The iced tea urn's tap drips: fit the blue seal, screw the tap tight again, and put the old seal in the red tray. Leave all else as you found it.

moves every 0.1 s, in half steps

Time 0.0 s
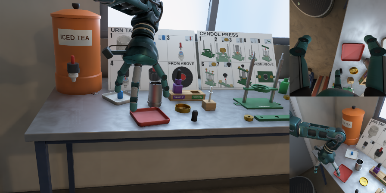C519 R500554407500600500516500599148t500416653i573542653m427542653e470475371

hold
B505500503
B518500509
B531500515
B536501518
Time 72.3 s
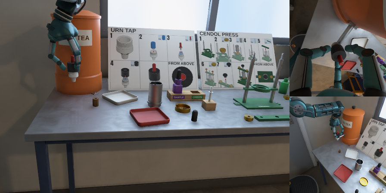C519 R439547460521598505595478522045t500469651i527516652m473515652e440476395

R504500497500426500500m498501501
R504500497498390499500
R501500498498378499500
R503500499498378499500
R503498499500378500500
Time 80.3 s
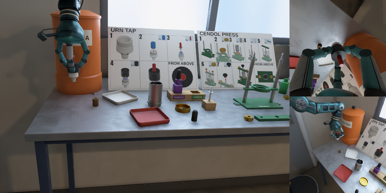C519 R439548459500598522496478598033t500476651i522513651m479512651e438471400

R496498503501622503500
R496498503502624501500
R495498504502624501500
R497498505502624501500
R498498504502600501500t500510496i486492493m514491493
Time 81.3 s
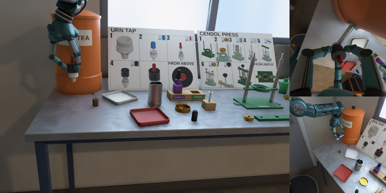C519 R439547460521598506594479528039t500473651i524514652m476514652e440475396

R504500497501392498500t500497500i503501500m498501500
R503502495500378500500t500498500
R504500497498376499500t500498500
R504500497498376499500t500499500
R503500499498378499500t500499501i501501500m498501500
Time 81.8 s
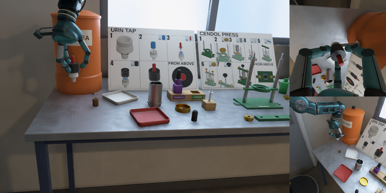C519 R440548460505597522524477594044t500470651i527515652m474515652e439472400

R502500501498376499500t500498501i502501500
R502500501498376499500t500498501m498501500
R501500503500378500500t500498501m498501501
R501500503500378500500i501500501
R501500503501376498500
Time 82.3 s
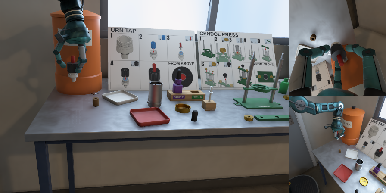C519 R440547460483597515426477564049t500467652i529517652m472516652e437473399

R499500502501376498500
R499500502501376498500
R498500504501378498500
R498500504500378500500
R497500501500376500500t500505500i495497500m505497500
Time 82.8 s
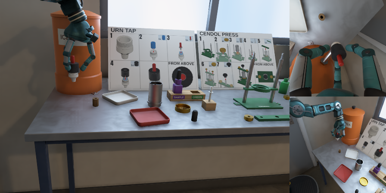C519 R439547461479598492410478463050t500467652i529517653m471517653e436478393

R499500502501378498500
R497500501501402498500t500505500i495497500
R499500502502444501500t500505500i495497500m505497500
R501500498502506501500t500503500i498499499m502499500
R504500497500568500500t500508497i488493495m510494496
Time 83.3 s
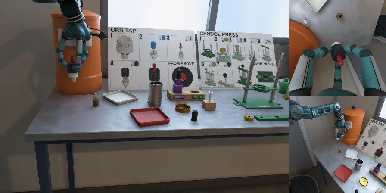C519 R439547460489598482449479417037t500473653i524514653m477513653e437481390

R504500497500608500500t500516493i478487488m520488489
R502500496500620500500t500518491i476486486m523487486
R502500496500622500500t500519491i475486486m524486486
R502500496500624500500t500521490i473484484m526485484
R500498496500624500500t500524487i468482479m530482479
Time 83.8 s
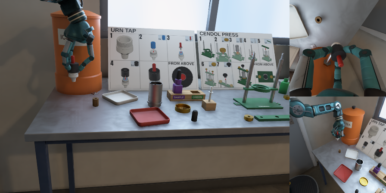C519 R439548460478598501402478501033t500475651i522513652m479512651e436477394

R499498497499624502500t500525487m531482479
R499498497499622502500
R496498498499622502500t500525487i468481478m532482478
R496498498499624502500
R496498500499622502500
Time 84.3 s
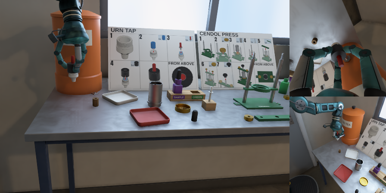C519 R439548460491598520456478587032t500476651i522513652m479512651e437472399

R496498500500622500500
R496498500502622501500
R496498503502624501500
R496498503502624501500
R496498503502622501500
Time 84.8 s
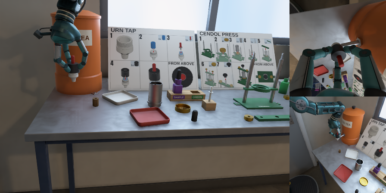C519 R439548460514598517558478579032t500476651i522513652m479512651e439472399

R498498504502622501500t500523488i470483481m529483480
R498498504502600501500t500524488i469482480m530482480
R499498502502560501500t500525487i467481479m532481478
R501498503502530501500i466481477m534480476
Ri467481478m536479475
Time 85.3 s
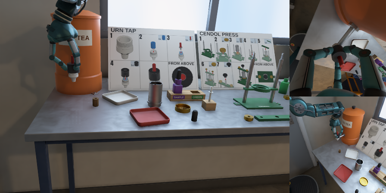C519 R438548460521598505595479524032t500478650i521512651m476514652e440475396

Rt500521489i468482479m534480477
Rt500520490i469483480
hold
Rt500510495i483491492m519489491
Rt500501500i499500500m501500500
Rt500499500i501500500m499500500
Rt500499500i501501500
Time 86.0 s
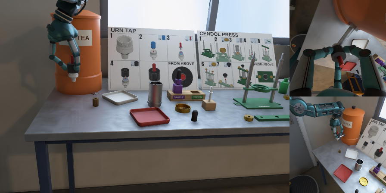C519 R438548460520598505595479523036t500477651i522513652m474515653e440475396

Rt500499499i501501499m499500499
Rt500499499i502501499m498501499
Rt500493500i506503500m495503500
R501502498t500491501m496502500
Rt500491502
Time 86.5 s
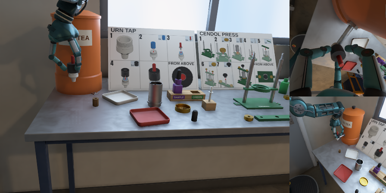C519 R439548460521598505595479522047t500469651i527516652m471517652e441476396

Rt500496501
R500488500t500500501
R500468500
R501450498t500504500i497498500m504498500
R502442496t500506500
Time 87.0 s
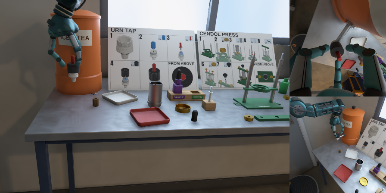C519 R439542460521598505595479522050t500467652i529517652m471517652e441477395

R510448490501504503500t500505500m504498500
R520460479503510506500t500504500i497498500m504498500
R538476468504520509500t500505500i497498500m504498500
R554488459506534514500m504498500
R563502459506548519500i497498500
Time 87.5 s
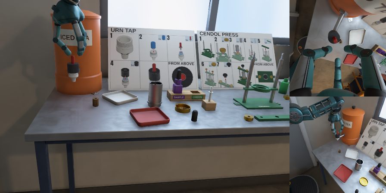C519 R446533454515599506599485507037t500475652i524514652m477513652e445484387

R565518467503560520500t500503499i496498499m504498499
R564534482500568516500t500508497i489494496m511494495
R557548494501570514500t500501500i500500501m501500500
R546560507501570512500t500497501i501501501
R536570513500568509500t500495502
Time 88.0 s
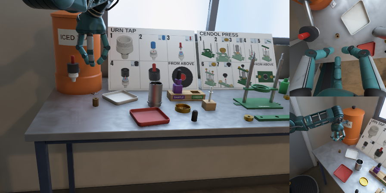C519 R461542449502600503587499451027t500478652i520511652m482511651e453489377

R522580519499566506500i502501501
R502588517498562504500
R488586514497550501500
R481576510498534499500
R485558508501518498500
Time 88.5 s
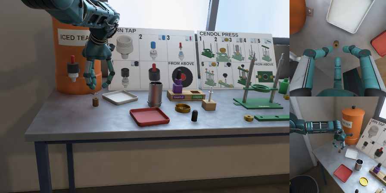C519 R461563453499600499554500416032t500475652i521512652m479512652e452489377

R492536502502508496500
R496520500
R498508499
hold
hold
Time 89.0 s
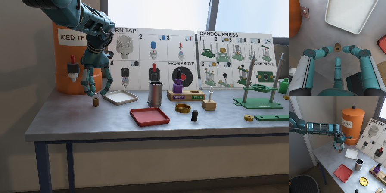C519 R460568453500600500551500414032t500475652i521512652m479512652e451489378

R500518500
R500536500t500503500i498499500m502499500
R500536500t500505500i496497500m504498500
R502524501t500505500
R500514500t500505500i496497500m504498500
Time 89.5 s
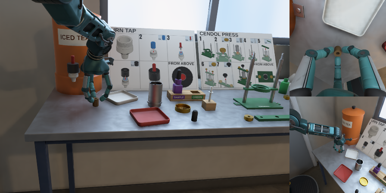C519 R460575453501600500551500414025t500480652i519511653m482510652e452486382

Rt500505500i495497500m504498500
Rt500505500m504498500
Rt500501500i495497500m499500500
R500496500t500503498i497498498m503498498
R500480500t500507496i492495495m509495495
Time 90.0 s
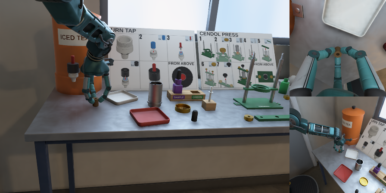C519 R460575453501600500551500414019t500483653i515508653m483510653e452486382

R505460498t500509496i491495494m511494495
R526442489499504502500t500508497i491495495
R553430478499508502500i491495495m510494495
R578428469502514501500t500509496i489494494m511493494
R596432461500518500500t500510495i488493493m513492493
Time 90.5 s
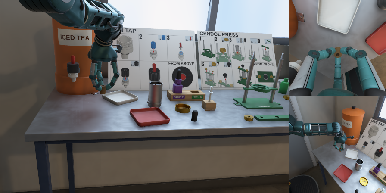C519 R470560449500600501546501411016t500484652i514508652m485509652e454491373

R606446455500520500500
R610462452500522500500
R611496450500522500500
R605526452498522499500
R594550455499522497500t500507497i492496496m509494496
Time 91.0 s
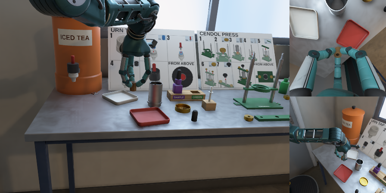C519 R497555437500600501528501404016t500484652i514508652m485509652e463492367

R579556463501518498500t500508496i490495495m510494495
R550554475501512498500t500509496i489494495m512493494
R524542488501506498500t500510495i487493493m513492492
R507524495
Rt500508496i489494495m511493494
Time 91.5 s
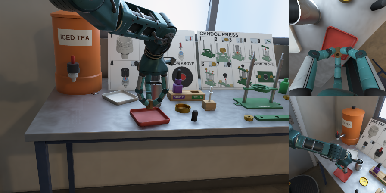C519 R509567431500600502519502402016t500484652i514508652m485508651e469489367

Rt500507497i491496496m508495496
R500500500m508495496
Rm508494496
Rm509494496
R499504502
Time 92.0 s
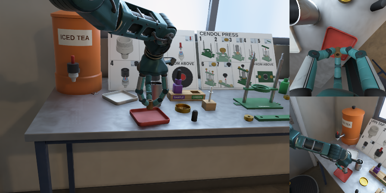C519 R509567431501600502519502402016t500484652i514508652m485509652e469489367

R500522500
R498540499503500499500
R501542498
R501530498
R502514501
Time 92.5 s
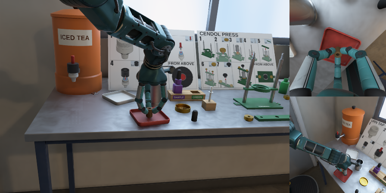C519 R509574431501600503519503402016t500484652i514508652m485509652e471487369

hold
hold
Rt500506497i492496496m508495496
R498502499t500502499i497499499m503498499
Rt500499500i501500500m499500500
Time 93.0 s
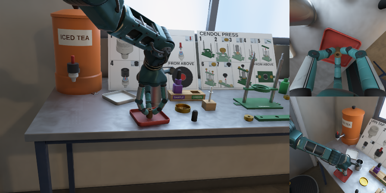C519 R509575431501600503519503402017t500484652i514508652m485509652e472487369

Rt500499500i501501500m499501500
Rt500498500i502501500m498501500
Rt500498500i502501500m498501500
Rt500494500i505503500m495503500
Rt500494500
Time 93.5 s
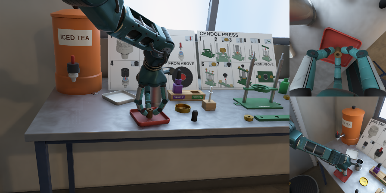C519 R509575431501600503519503402024t500480652i517510652m482510652e472487369

hold
Ri502501500
R500496500t500497500i503502500m498501500
R500478500t500492500i507504500m493504500
R498454499t500487500i512507500m489507500
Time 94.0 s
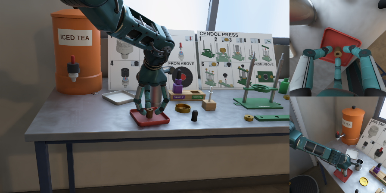C519 R509573431501600503519503402037t500473652i523513652m477513652e471488368

R493424492499500502500t500485500i514508500m486508500
R487404482
R481386472
R478380465t500498500
R479394468
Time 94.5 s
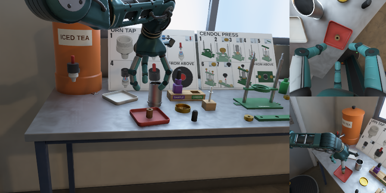C519 R506548426501600504519503402068t500458652i536521652m464521652e462495359

R483422477
R490458488497500501500
hold
hold
R499500502500500500500
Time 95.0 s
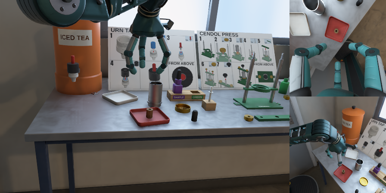C519 R503538423501600503519502402068t500458652i537521652m463521652e461496358

hold
hold
hold
hold
hold
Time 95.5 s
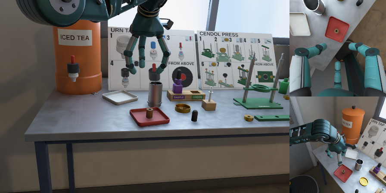C519 R503538423501600503519503402068t500458652i537521652m463521652e461496358

hold
hold
hold
hold
hold
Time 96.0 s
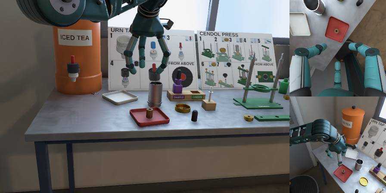C519 R503538423501600503519503402068t500458652i537521652m463521652e461496358

done
